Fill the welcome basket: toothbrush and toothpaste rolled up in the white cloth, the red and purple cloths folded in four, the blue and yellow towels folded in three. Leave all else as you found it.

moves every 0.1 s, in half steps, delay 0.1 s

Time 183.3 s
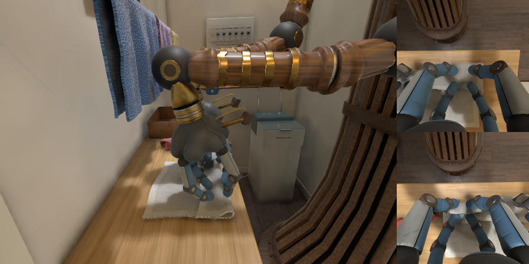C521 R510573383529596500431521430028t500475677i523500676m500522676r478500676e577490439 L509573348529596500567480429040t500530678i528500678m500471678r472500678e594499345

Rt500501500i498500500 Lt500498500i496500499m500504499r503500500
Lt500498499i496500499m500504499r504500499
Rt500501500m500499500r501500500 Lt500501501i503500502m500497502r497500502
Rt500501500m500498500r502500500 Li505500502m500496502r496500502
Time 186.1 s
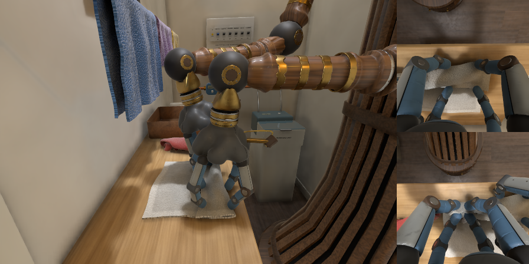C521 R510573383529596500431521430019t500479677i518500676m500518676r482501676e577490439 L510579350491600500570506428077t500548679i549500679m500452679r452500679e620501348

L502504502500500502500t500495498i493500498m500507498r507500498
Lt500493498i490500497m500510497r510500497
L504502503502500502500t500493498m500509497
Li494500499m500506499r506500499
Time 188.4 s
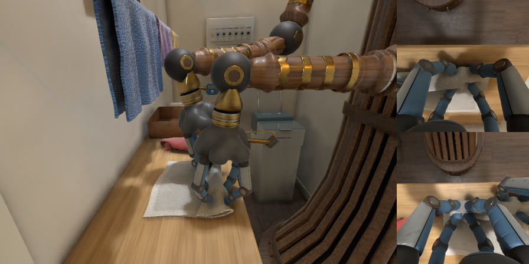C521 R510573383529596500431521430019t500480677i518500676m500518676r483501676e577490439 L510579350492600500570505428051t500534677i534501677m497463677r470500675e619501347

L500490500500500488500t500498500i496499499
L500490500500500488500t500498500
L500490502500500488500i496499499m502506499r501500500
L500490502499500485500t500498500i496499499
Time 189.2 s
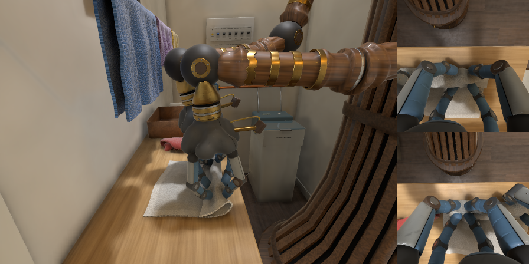C521 R510573383529596500431521430018t500480677i517500676m500518676r483501676e577490439 L510575350514599500569490429039t500530676i529500675m499471676r472500675e603500346

L500490502499502484500t500498500r502500500
L500492502501500486500t500498500i497500500m500502500r503500500
L500494502500500488500t500498500m500502500
Lt500498500i498500500m500503500r502500500
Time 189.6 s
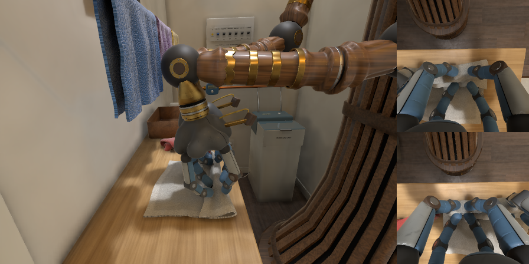C521 R510573383529596499431521430018t500480677i517500676m500517676r483501676e577490439 L510573350525597500567482428033t500527677i526500676m500474675r475500675e595499345

L502496502t500498499i498500499r502500499
Lt500500502i502500503m500497503r497500503
Li502500503m500498503r497500503
Lt500500502i501500502m500500502r498500503
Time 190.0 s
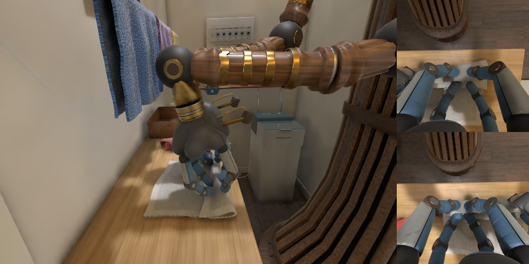C521 R510573383530596499431521430018t500480677i517500676m500517676r483501676e577490439 L510573350527596500567481428032t500526677i526500677m500474677r474500677e595499345

Lt500497501i497500501m500503501r502500501
R502498502500500500500 L502498502500500500500t500496501i496500501m500504501r503500501
Lt500495500i496500500m500504500r504500500
Lt500494500i494500500m500505500r505500500
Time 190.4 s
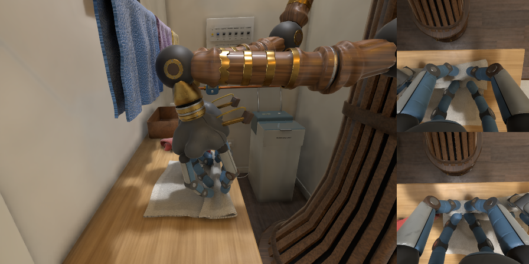C521 R510573383530595499431521430018t500480677i517500676m500517676r483501676e577490439 L509573350527596500567481428027t500523679i524500679m500477679r475500679e595499345

Lt500494500i494500500m500506500r505500500
Lt500495500i495500500m500505500r505500500
Lt500494500i494500500m500506500r505500500
Lt500494500i494500500m500506500r505500500
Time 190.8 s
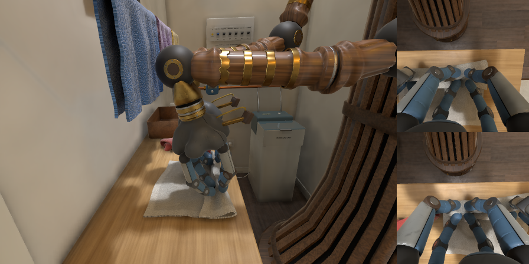C521 R510573383530595499431521430018t500480677i517500676m500517676r483501676e577490439 L510573350527596500567481428015t500516679i518500679m500482679r480500679e595499345

Lt500494499i493500499m500507499r506500499
Lt500494500i492500499m500508499r506500500
Lt500494499i492500498m501509498r505500500
Lt500493499i491499498m501504498r505500500
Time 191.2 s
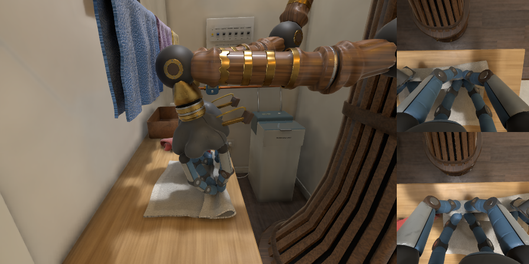C521 R510573383530595499431521430018t500480677i517500676m500518676r483501676e577490439 L510573350527596500567481428006t500510680i514501681m498485682r486500680e595499345

Lt500491499i496499497r507501499
Lr508501499
Lr509501500
Li495500498r511501499
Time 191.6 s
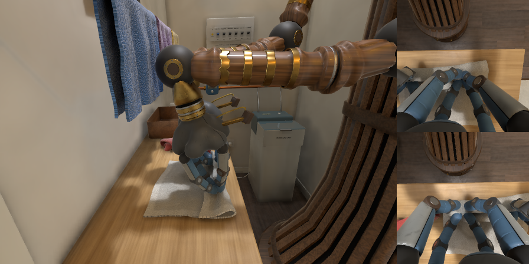C521 R510573383530595499431521430018t500480677i517500676m500517676r483501676e577490439 L510573350527596500567481428004t500507682i515500681m498483682r488498682e595499345

Lt500492496i491500496m502510495r509502494
Lt500488494i486500493m501515492r514502490
Lt500487494i485500492m501517492r515502489
Lm502516492r515503490
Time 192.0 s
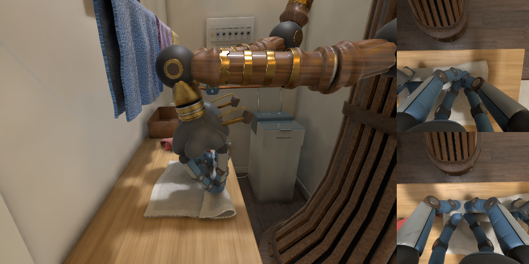C521 R510573383530595499431521430018t500480677i517500676m500517676r483501676e577490439 L510573350527596500567481428002t500506682i513501681m498485681r489497682e595499345

hold
Lt500487494i486499492
hold
hold
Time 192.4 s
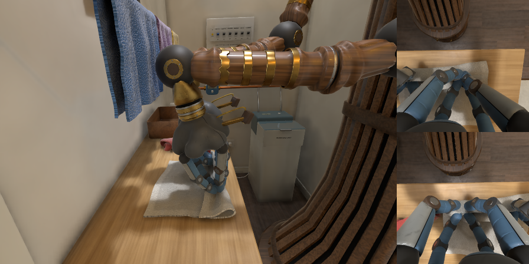C521 R510573383530595499431521430018t500480677i517500676m500517676r483501676e577490439 L510573350527596500567481428002t500506682i513501681m498485681r489497681e595499345

hold
hold
hold
hold
R500498502t500503499i497500499m500496498r503499498 L500496502t500487493i484499491m502517490r517503490
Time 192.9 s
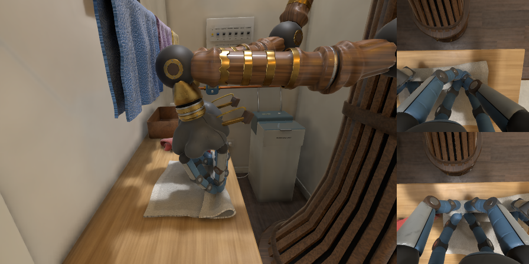C521 R510573383530595499431521430018t500480677i517500676m500517676r483501676e577490439 L510573350527596500567481428002t500506682i513501681m498485681r489497681e595499345

R498498502500500502500t500504498i495500498m500494497r506499497 L498494502500500502500t500486493m502518490r518503490
R498498502499500504500t500504498i494500498 L498492502i483499491
R498496502501500504500m500494497 L498490502500500502500
R496496501501500504500 L496488501499498504500
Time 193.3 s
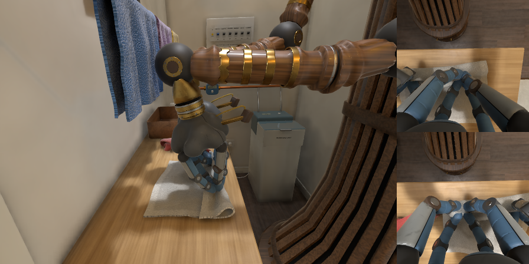C521 R509572383528596499431519430015t500481676i515499675m499516675r484501675e577490439 L508572350526597500567482428002t500506682i513501681m498485681r489497682e595499345

R494496501501498504500t500503499r505499498 L496490501
R496498501501498504500i496501498 L496490501499500504500
R496496501501500504500 L496490501r518503489
R498498502t500503499m502494498r506499497 L498490502
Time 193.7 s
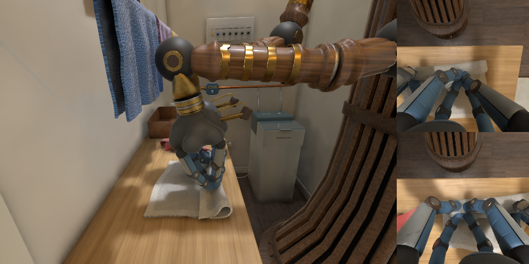C521 R507572383525597499431517430014t500482676i514499675m498516675r485501676e577490439 L507570350523597500568484428002t500506682i513501681m498485681r489497682e595499345

R500498502500500502500 L498492502500500502500
Rt500504498
R502498502i495501498
Rm501494497
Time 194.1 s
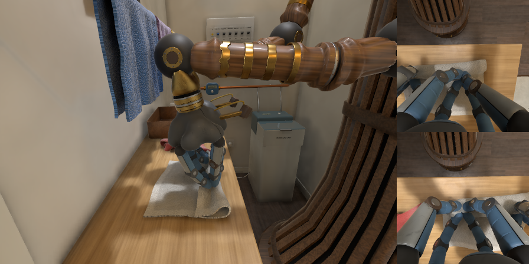C521 R506572383524597499430517430013t500483676i514499675m498515676r485502676e577490439 L506569350523597500568484428002t500506682i513501681m498485681r489497681e595499345

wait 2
R505500503501500504500 L506498501499500504500
R511500504500500510500 L510500502499500506500
R516500503499500514500 L512500502498500510500
R518502502501500516500 L514500503500500512500
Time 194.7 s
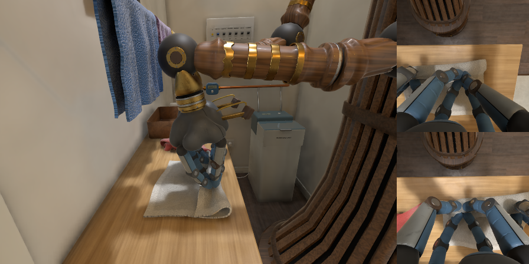C521 R507572383520598499430513430013t500483676i514499675m498515676r485502676e582492442 L507569350519598500568486428002t500506682i513501681m498485681r489497681e599500345

R520504502500498518500 L516502501500500512500
R520504502500498518500 L514504501500498512500
R520504504500500518500 L514504501499498514500
R518506502500500518500 L514504501499500514500
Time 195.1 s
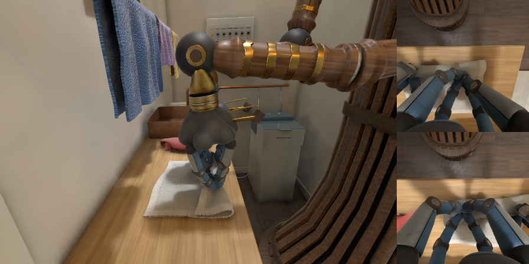C521 R511573383504600499429503430012t500483676i514499675m498515676r485502676e592496446 L510570350509600500570494429002t500506682i513500681m498485681r489497681e609501346

R518506502500500518500r506498497 L514504501500500512500
R518506504500500518500 L514504501500500512500
R518508502498500518500 L514506501500500512500
R518510502498500520500 L514506501500500512500
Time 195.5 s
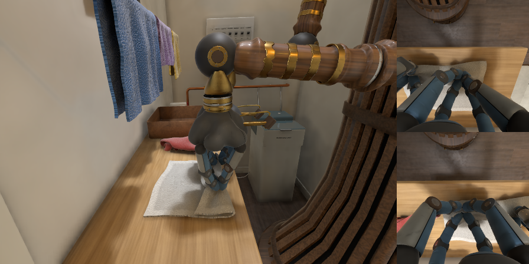C521 R514575383492600500429494430012t500483676i514499675m498515676r485502676e600499451 L512572350500600500570500429002t500506682i513500681m498485681r489497681e617501347

R516512503500500518500 L514506501500500512500
R516510503501500516500 L512506502500500512500
R514508501499500514500 L510504502498500510500
R512506502500500510500 L508504502499500506500
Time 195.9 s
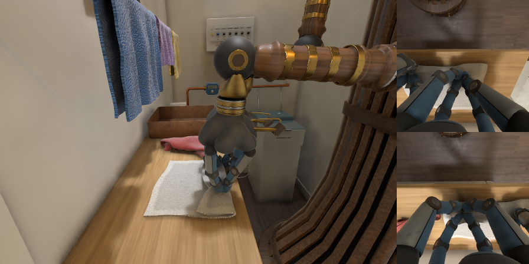C521 R517577383479598500430485430012t500483676i514499675m498515676r485502676e607500456 L514573350492600500570506429002t500506682i513500681m498485681r489497681e625501348

R505504503t500503499 L504502501
R504504503500500502500
hold
Rt500503499
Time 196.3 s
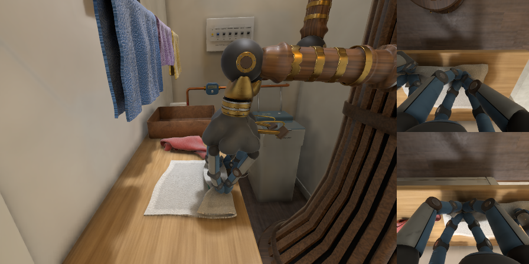C521 R517577383475597499431482430012t500483676i514499675m498515676r485503676e608500457 L515574350490599500570507429002t500506682i513500681m498485681r489497681e626501348

hold
Ri495501498r507497497 Lr518503490
Rm502493497 Lt500492496i487500493m502515492r513503492
Lt500497496i491500496m502511495r508503495
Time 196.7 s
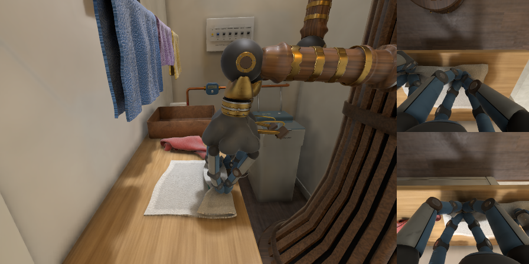C521 R517577383475597499431482430012t500484676i513499675m498515676r485503676e608500457 L515574350490599500570507429002t500506682i513500681m498484681r489497681e626501348

R502504502t500504498 Lt500506497i500500498m502503497r498503497
Rm502493496 L502498500t500504498i495499498m502508497r503503498
R504504501502502498500t500502499i498501499m502496498r504497498 Lt500508498i500499498m502503497r498502499
Rt500497502i505502502m502503501r497497501 L502498500500502502500t500502499i497498498m502505497r501501499
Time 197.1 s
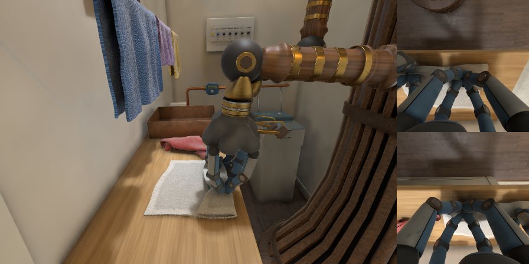C521 R517577383475597500431482430012t500484676i513498675m498515677r485503676e608500457 L515574350490599500570507429007t500511680i514501681m499485681r487500680e626501348

R504504503501500496500t500492502i511502503m502509502r491497502 Lt500506499i503498497m502499496r495500499
Rt500494502i509502503m502508502r492497502 Lt500501499i500498497m503501496r498500499
R504502503t500492501i511501502m502512502r488497502 L502496500t500506500i507498498m503495497r493500500
Rt500497500i505500501r492497502 Lt500502500i505498499m502497498r496500500
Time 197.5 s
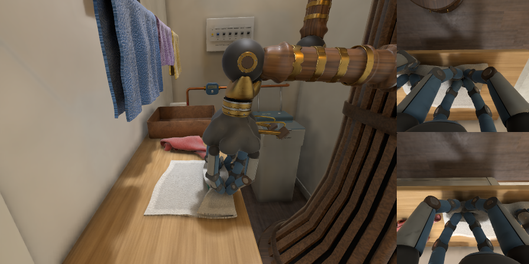C521 R517578383476597500431483430024t500477679i522500678m498520677r477501678e608500456 L515574350489599500569507428013t500516678i516501678m500484678r485500679e627501348

R502498500t500495500i506500500m503514502r490498501 L504496501502500502500t500507500i510498499m502491499r492500500
R502496500i502500500m503511502r497500500 L504494501t500504500i505500501m500495501r496500500
R502492500t500495500i505500500m502512502r497501500 L502494500500500502500t500508500i507501502m499492502r492500500
R502492500m500504500 L500494500500500502500t500504500i503501502m498496502r495500500
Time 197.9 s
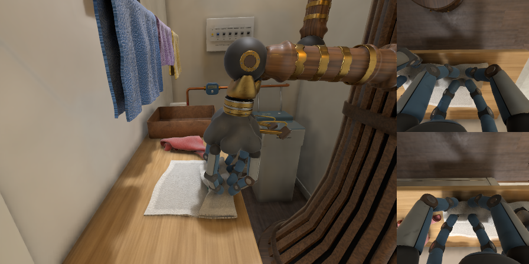C521 R517577383477597500430483430043t500471679i528500679m501534679r469499679e608500456 L515573350488599501569509428026t500523679i524499677m501477677r478500679e628500348

R502490502t500496500i505500500m499500500r498500500 L502492500499500504500t500508500i507501501m499492501r491500500
R500488502t500497500m499497499r498500500 L502490498t500503500i503500500m500497501r496500500
R500484502t500497500i503500500m499498499r498500499 L503488496499500504500t500506500i506500500m500494500r494500500
R498480502t500497500i503500500m499500500r497500500 L501486494501500506500t500503500i503500500m500497500
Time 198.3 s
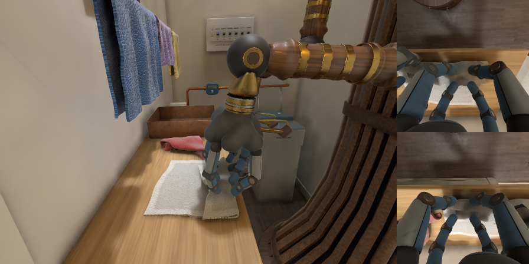C521 R517575383477597500430484430049t500467679i533500679m500535679r467500679e608500456 L515571349486599500569510428040t500530679i530500678m500470679r471500678e630500348

R494474501m500501500 L499480494500500508500t500505500i505500500m500495500r495500500
R492468500t500498500i502500500m500502500r497500500 L498476491500500508500
R490464500 L498474491500500508500t500503500i504500500m500496500r496500500
R489466502t500498500i502500500m500502500r498500500 L498476491498500508500t500503500i503500500m500497500r497500500
